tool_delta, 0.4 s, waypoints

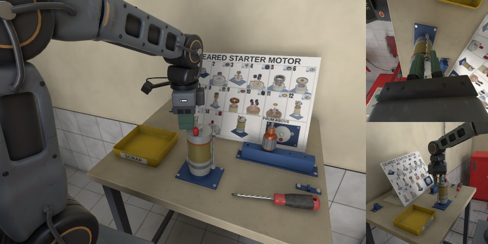R -7 305 506, 0 100 0, 8 0 100, 17. Base. Camera 471, -3 51 86, 100 6 0

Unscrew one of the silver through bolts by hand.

R500500500499500500483 B500500500
